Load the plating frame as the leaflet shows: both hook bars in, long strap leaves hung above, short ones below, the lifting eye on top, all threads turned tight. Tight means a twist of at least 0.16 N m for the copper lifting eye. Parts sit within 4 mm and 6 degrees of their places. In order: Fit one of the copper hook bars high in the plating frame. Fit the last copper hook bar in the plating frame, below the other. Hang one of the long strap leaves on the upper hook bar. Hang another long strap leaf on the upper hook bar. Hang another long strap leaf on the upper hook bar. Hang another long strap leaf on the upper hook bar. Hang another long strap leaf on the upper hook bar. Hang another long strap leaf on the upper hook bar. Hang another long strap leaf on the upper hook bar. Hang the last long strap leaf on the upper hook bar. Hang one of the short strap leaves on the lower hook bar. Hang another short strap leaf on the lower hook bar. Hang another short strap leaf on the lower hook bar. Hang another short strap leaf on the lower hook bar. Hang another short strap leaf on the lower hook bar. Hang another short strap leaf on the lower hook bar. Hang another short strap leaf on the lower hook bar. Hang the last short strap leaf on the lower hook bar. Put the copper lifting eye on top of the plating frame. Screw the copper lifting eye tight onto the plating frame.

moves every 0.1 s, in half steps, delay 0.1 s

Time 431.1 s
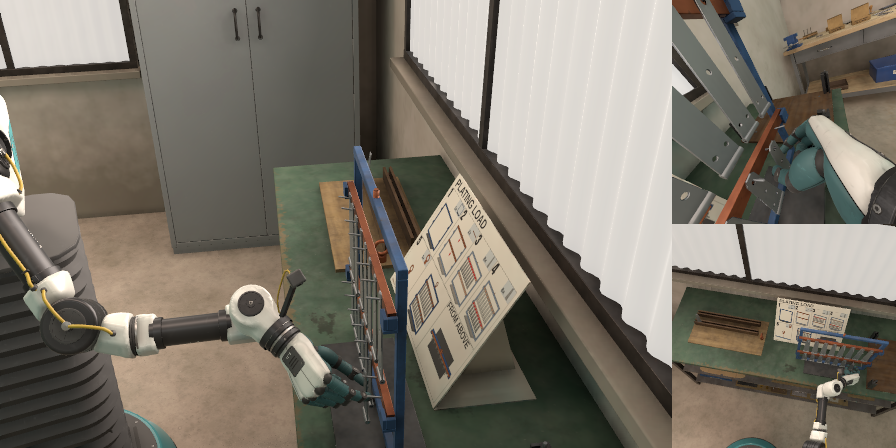C530 R504693455583555506508499400009t515530624i515565625m507544568r490541560l478540555e382677482

R501496502
hold
hold
hold
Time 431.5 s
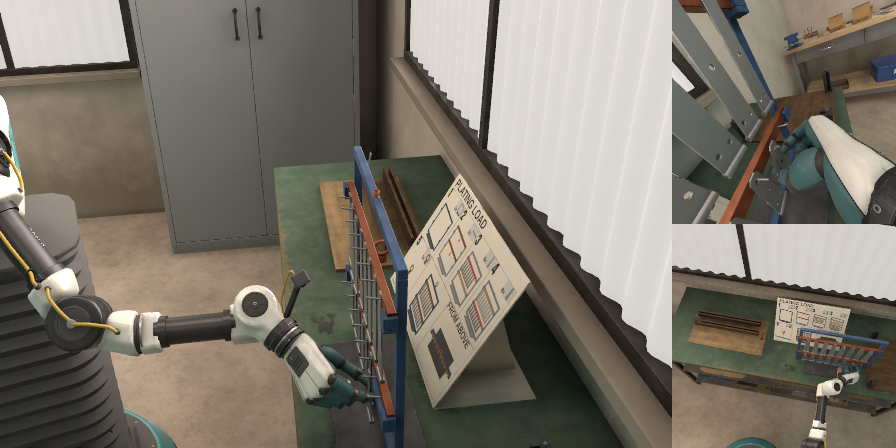C530 R506693456583555507508499400009t515530624i515565625m507544568r490541560l478540555e384677484

hold
R508498502
R516502503
R513502504
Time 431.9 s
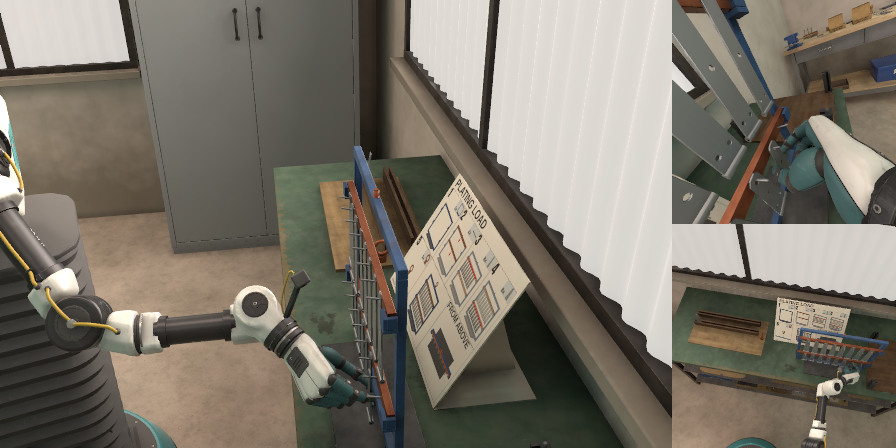C530 R506693456584555506508499400009t515530624i515565625m507544568r490541560l478540555e384677484

hold
R498496501
hold
hold
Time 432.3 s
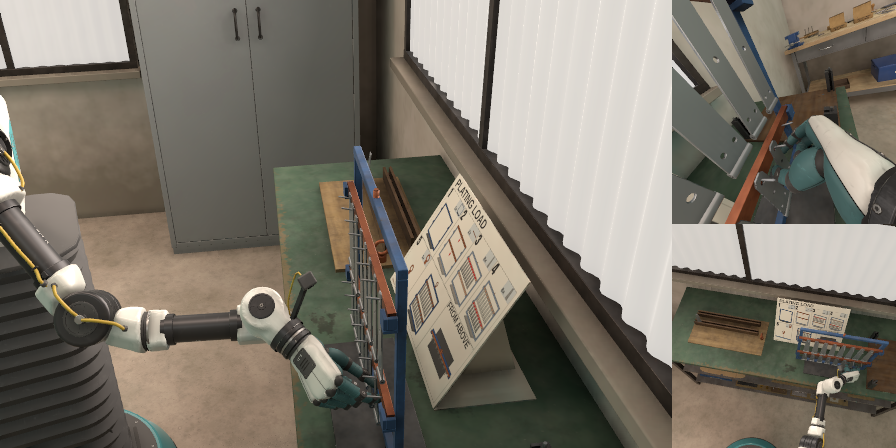C530 R508694456583555506508499400009t515530624i515565625m507544568r490541560l478540555e386676487

Rt500502500i500497500
Rt500499500i500499500
Rt500498500i500502500
Rt500497500i500504500
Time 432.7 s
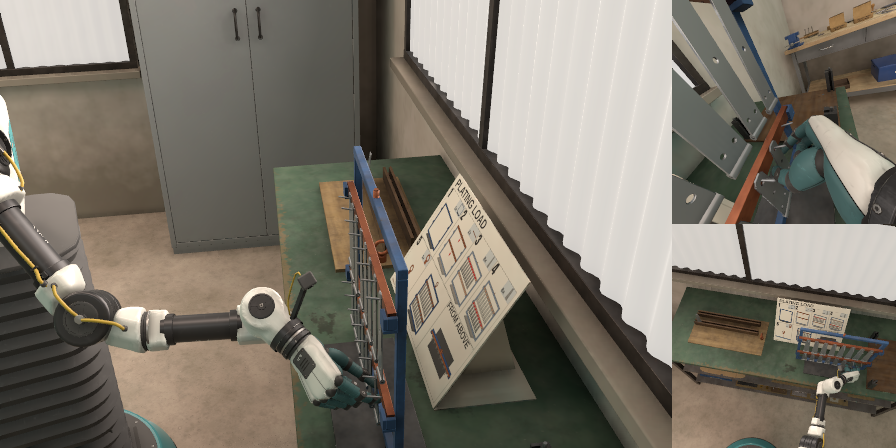C530 R508694456584555506508499400010t514529624i515565626m507544568r490541560l478540555e386676487

hold
Rt500498500i500502500m500500501r500500501l500500501
Rt501498500m500500502r500500502l500500502
Rm500499503r500499503
